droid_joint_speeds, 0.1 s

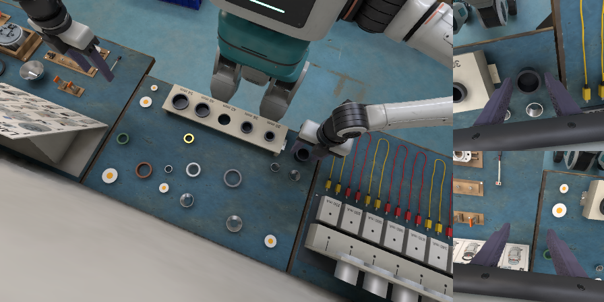R joints 127 78 -119 114 -81 93 -145, 380 -385 162, 0 0 -100, 0 100 0, 67. L joints 107 69 -124 135 -99 73 -114, 311 270 37, 1 0 -100, 1 100 0, 59. Torso joints 335. Base. Camera 600 97 720, -27 -8 -96, -41 91 4

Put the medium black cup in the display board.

[0.00, 0.00, 0.00, 0.00, 0.00, 0.00, 0.00, 0.48, 0.00, 0.00, 0.00, 0.00, 0.00, 0.00, 0.00, 0.68, 0.000, 0.000, 0.000, 0.00]
